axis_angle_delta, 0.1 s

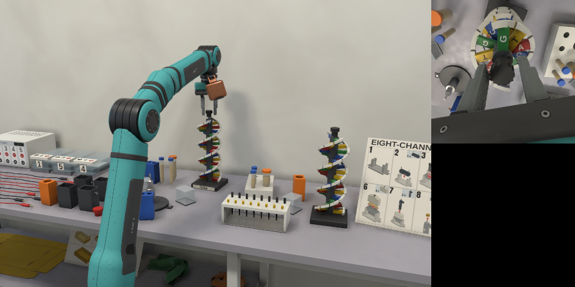R 762 163 319, 0 0 -100, 69 -73 0, 37. Base. Camera -493 -777 590, 78 57 -25, 58 -81 -1

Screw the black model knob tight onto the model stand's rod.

position: -0.1 0.0 0.1; rotation: 0.00 0.00 1.00 31.7
base: 0.0 0.0 0.0
